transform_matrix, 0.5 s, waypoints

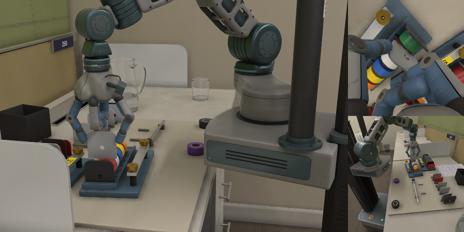R 378 269 144, 0 0 -100, 92 40 0, 65, tips 0 -42 158, -17 0 123, 0 42 157, 22 0 94. Base. Camera -241 1024 480, 47 -84 -29, -87 -48 -1
matrix: -0.397 0.918 0.001 0.378 0.918 0.397 0.002 0.269 0.002 0.002 -1.000 0.144; gripper: 0.065; thumb: 0.000 -0.042 0.158; index: -0.017 0.000 0.123; middle: 0.000 0.042 0.157; ring: 0.022 0.000 0.094
base: 0.000 0.000 0.000

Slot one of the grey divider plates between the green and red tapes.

matrix: -0.397 0.918 -0.009 0.378 0.918 0.397 -0.005 0.269 -0.001 -0.010 -1.000 0.111; gripper: 0.050; thumb: 0.000 -0.034 0.156; index: -0.025 0.000 0.110; middle: 0.000 0.029 0.154; ring: 0.023 0.000 0.098
